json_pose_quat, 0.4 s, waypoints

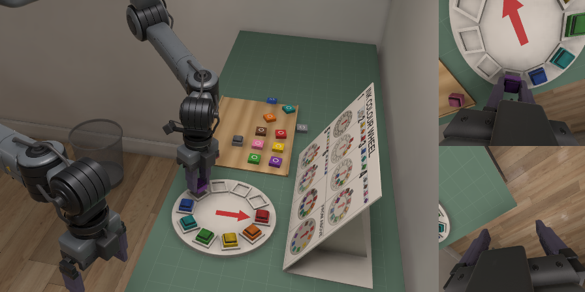R 349 -259 957, 0 0 -100, 0 -100 0, 94. L 294 130 852, 0 0 -100, -25 -97 0, 31. Base. Camera 790 -589 1641, -41 68 -61, 85 53 2
{"right": {"position": [0.349, -0.259, 0.957], "rotation": [0.000, 1.000, 0.000, 0.000], "gripper": 0.094}, "left": {"position": [0.294, 0.130, 0.852], "rotation": [0.002, 0.992, -0.124, 0.002], "gripper": 0.031}, "base": [0.000, 0.000, 0.000]}

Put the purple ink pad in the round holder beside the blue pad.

{"right": {"position": [0.349, -0.258, 0.957]}, "left": {"position": [0.293, 0.129, 0.838], "gripper": 0.020}}
